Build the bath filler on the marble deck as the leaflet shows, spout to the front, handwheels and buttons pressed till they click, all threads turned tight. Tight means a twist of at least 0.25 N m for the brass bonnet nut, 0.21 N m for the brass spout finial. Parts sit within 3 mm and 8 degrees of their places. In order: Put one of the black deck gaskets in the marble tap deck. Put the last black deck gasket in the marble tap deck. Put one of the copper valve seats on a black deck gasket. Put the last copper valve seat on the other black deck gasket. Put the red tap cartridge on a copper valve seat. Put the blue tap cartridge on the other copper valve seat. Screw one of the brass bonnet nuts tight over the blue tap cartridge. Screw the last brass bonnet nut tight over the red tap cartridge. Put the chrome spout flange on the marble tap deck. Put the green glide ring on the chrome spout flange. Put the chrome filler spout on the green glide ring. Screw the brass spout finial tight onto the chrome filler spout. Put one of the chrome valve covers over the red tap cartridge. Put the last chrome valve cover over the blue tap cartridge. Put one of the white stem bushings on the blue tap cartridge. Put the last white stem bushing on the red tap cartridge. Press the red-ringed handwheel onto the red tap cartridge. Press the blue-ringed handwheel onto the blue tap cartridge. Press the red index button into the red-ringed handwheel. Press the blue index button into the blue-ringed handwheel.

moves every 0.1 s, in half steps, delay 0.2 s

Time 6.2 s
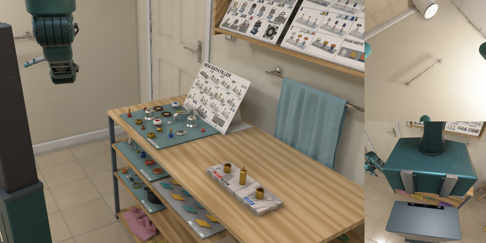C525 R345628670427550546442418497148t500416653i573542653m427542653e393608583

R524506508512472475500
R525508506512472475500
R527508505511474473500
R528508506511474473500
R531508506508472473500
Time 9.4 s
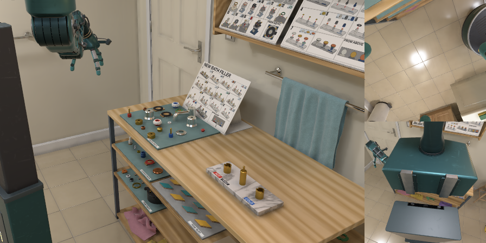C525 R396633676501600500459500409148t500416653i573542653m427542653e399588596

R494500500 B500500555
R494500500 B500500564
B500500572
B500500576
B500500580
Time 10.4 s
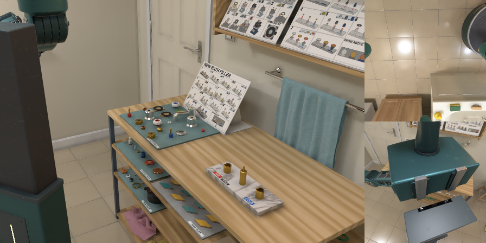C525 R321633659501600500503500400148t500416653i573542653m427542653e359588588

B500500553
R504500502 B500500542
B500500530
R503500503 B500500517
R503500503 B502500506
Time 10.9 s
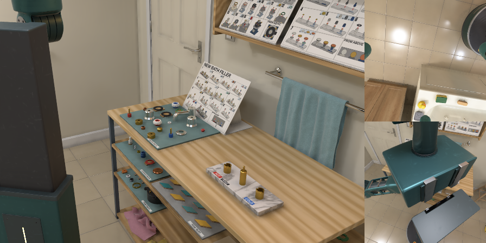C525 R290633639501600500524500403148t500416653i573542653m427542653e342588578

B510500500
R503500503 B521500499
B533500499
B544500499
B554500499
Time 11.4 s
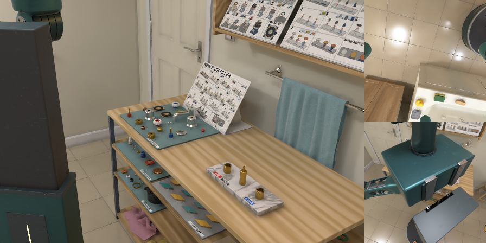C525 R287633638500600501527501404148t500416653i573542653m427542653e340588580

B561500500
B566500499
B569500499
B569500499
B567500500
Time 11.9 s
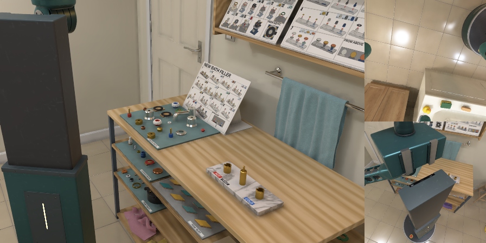C525 R290633668500600500527500404148t500416653i573542653m427542653e344588608

B563500500
B557500499
B549500499
B538500500
B527500500
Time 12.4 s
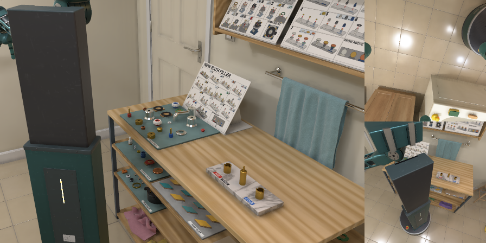C525 R295634702500600500526500404148t500416653i573542653m427542653e348588641

R500496492 B515500500
B505500498
B500500492
B499500483
B499500473
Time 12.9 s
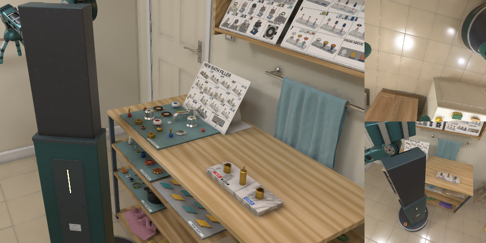C525 R297634714500600500526500404148t500416653i573542653m427542653e350588654

B500500464
R504502507 B500500456
R504500504 B500500448
B500500441
R502498496500502500500 B500500434
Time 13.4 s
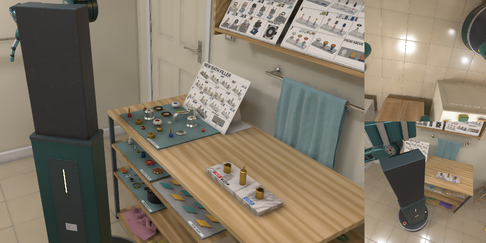C525 R311633724501600500516500401148t500416653i573542653m427542653e357588659

R501500499 B500500428
B500500423
R503500503 B500500420
B500500416
B500500415
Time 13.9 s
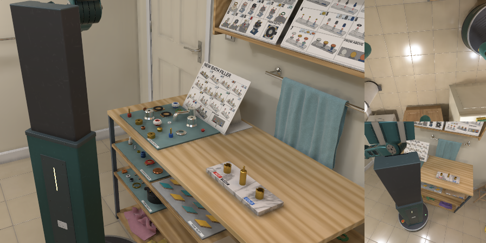C525 R347633743501600500491500400148t500416653i573542653m427542653e377588668

B500500413
B500500413
B500500414
B500500417
B500500419
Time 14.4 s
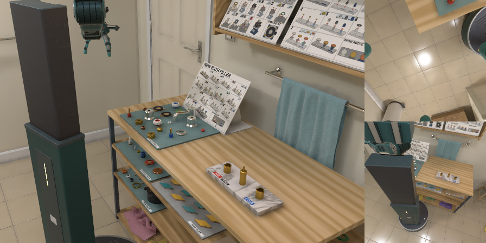C525 R399633753501600500462500408148t500416653i573542653m427542653e405588673

B500500423
B500500429
R499498499 B500500435
B500500442
B500500449
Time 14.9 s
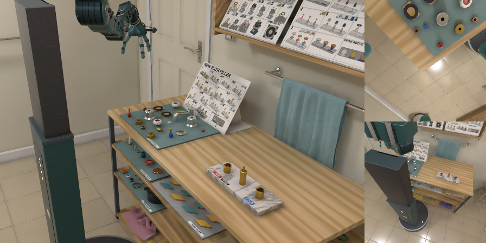C525 R448633748500600500437500422148t500416653i573542653m427542653e431588670

R497500500 B500500457
B500500465
B500500474
R499500501 B500500484
R496500501500498500500 B500500493
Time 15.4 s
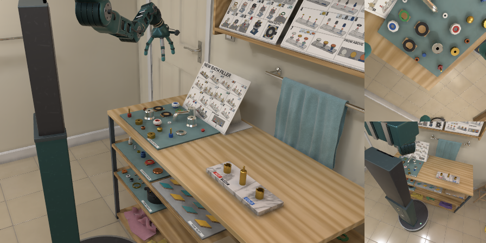C525 R476633738500600500425500434148t500416653i573542653m427542653e446588664

hold
hold
hold
hold
hold
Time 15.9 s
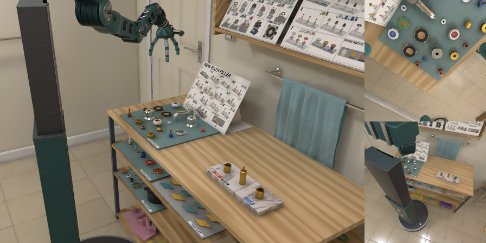C525 R480633736500600500423500436148t500416653i573542653m427542653e448588663

R501500507500490500500t500505500i496498500m504498500
R502500517501480501500t500511500i491495500m509495500
R502500520501478501500t500511500i490494500m510494500
R504500516500482500500t500509500i491495500m509495500
R503500509501490499500t500506500i491495500m509495500
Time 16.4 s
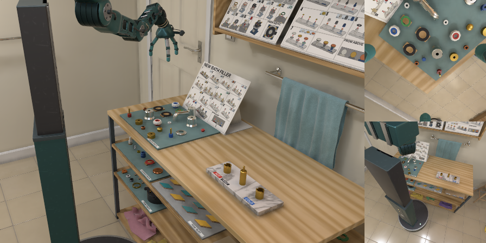C525 R480633738500600500429500429136t500424653i566538653m434538653e449587664

Rt500505500i491495500m509495500
Rt500505500i491495500m509495500
Rt500507500i491495500m509495500
Rt500508500i490494500m510494500
Rt500508500i490494500m510494500
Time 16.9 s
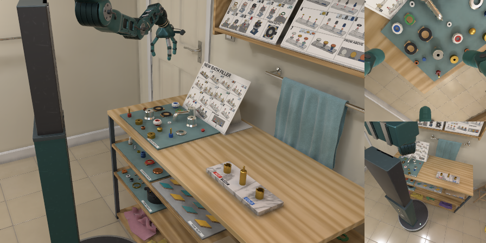C525 R481633740500600500434500425109t500434653i553531653m447531653e449585664

R500506500t500508500i490494500m510494500e501504501
R500514500t500508500i491495500m509495500e501512501
R500524500t500508500i496497500m504497500e501524501
R500532500t500508500i497498500m503498500e501534501
R500542500t500506500e500540500
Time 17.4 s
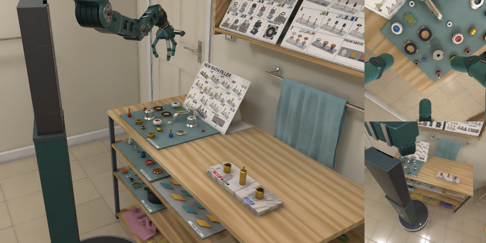C525 R481635740500600500434500425079t500447653i539522653m461522653e449586664

R500550500t500510498i485491496m515491496e500542500
R500550500t500502500i499499500m501499500e500542500
R500546500t500506499i495497499m505497499e500542500
R501542499t500500501i507504501m493504501e500542500
R500538497t500501500e500540500
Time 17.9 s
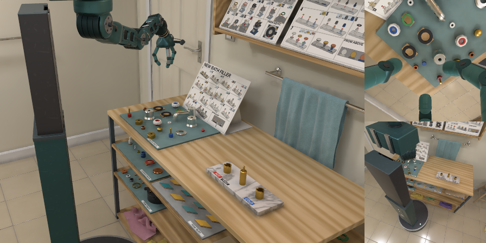C525 R481647740500600500434500425061t500457652i531518652m469518652e449596664

R499532499e500536500
R500534500e501534501
R500536500e501536501
R500538500e501538501
R500538500e501540501
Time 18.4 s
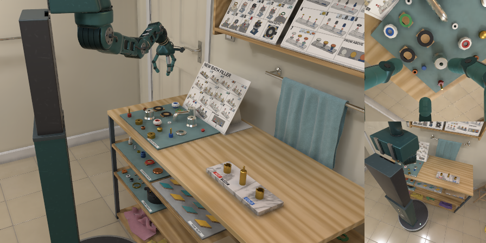C525 R481657740500600500434500425068t500458652i537521652m463521652e449606664

R500542500e501542501
R500542500e501542501
R500542500e500542500
R500542500e500542500
R501542499e500542500
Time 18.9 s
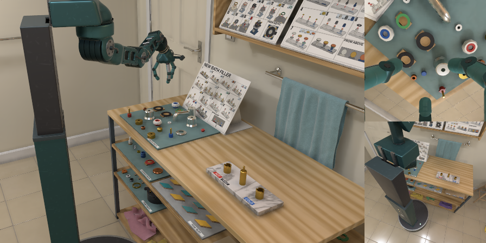C525 R481667740500600500434500425068t500458652i537521652m463521652e449616664

R501540499e500540500
R500538500e500538500
R499538499e500538500
R499532499e500536500
R500532500e501534501
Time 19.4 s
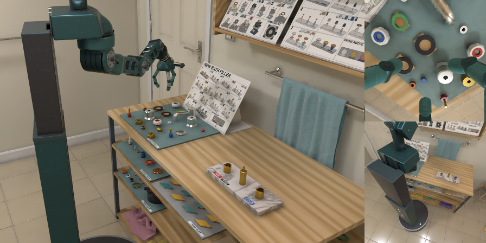C525 R481678740500600500434500425068t500458652i537521652m463521652e449627664

R500536500e501536501
R500538500e501538501
R500540500e500540500
R500540500e501540501
R500540500e501540501
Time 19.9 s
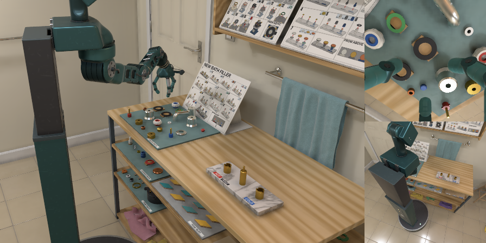C525 R481687740500600500434500425068t500458652i537521652m463521652e449636664

R500540500e501540501
R500538500e501540501
R500530500e501538501
R501520499e501530501
Re501516501
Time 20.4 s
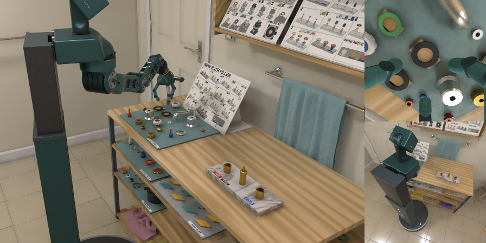C525 R481698740500600500434500425068t500458652i537521652m463521652e449647664

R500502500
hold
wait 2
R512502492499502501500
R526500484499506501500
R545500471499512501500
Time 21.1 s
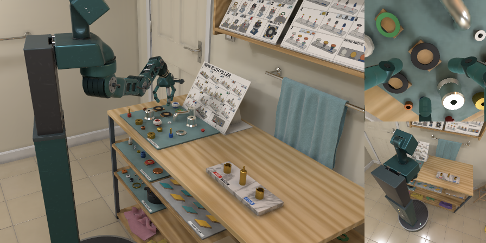C525 R481699740500600500434500425068t500458652i537521652m463521652e449651664

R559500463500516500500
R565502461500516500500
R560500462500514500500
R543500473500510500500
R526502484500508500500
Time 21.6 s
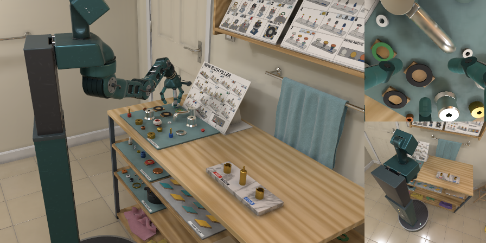C525 R492699733500600500426500432068t500458652i537521652m463521652e455654661

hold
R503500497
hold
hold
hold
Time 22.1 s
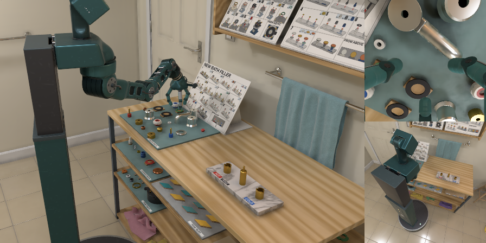C525 R499699729499600500423500437068t500458652i537521652m463521652e458655659

hold
B500500504
B500500518
R499500501 B500500537
R494500503 B500500553
B500500561
B500500560
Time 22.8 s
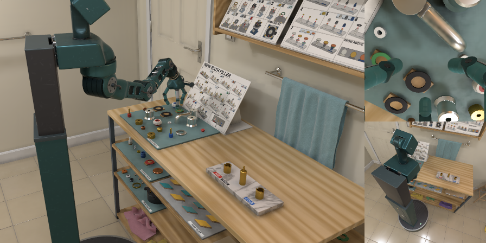C525 R492699733499600500426499433068t500458652i537521652m463521652e455655661

B500500551
B500500534
hold
R506500497
hold
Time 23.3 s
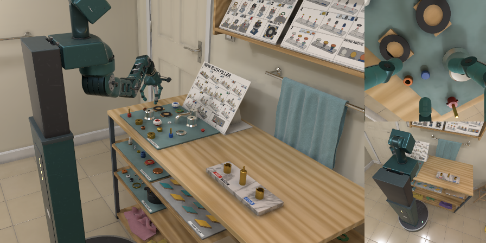C525 R461700747500600500440500420068t500458652i537521652m463521652e438655669

R503500500
hold
hold
hold
R503500500
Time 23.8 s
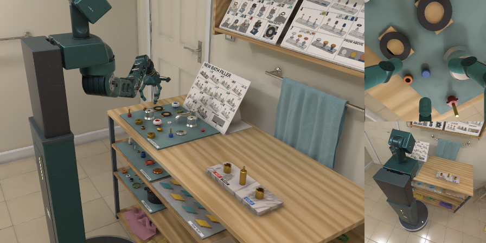C525 R461699747499600500440500420068t500458652i537521652m463521652e439655669

R514500495500504500500
R531500489501508499500
R554502482501512499500
R574504476500516500500
R580510474500518500500
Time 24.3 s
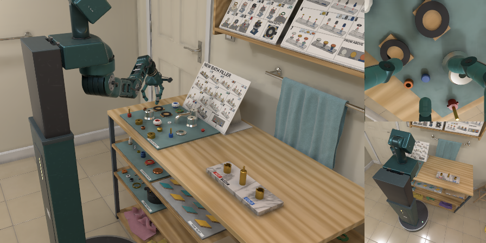C525 R466700745500600500437500422068t500458652i537521652m463521652e440655668

R571516476500516500500
R543520487500510500500
R516520496
R500514500
hold
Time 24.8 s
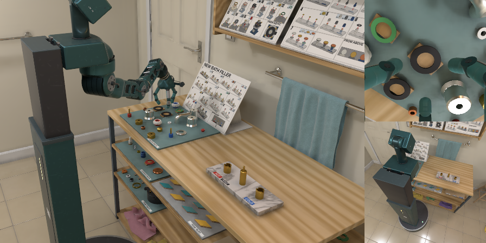C525 R481703740500600500428500431068t500458652i537521652m463521652e448656666

hold
hold
R500510500500506500500
R500524500499510499500
R500542500499512499500
R500550500500512500500
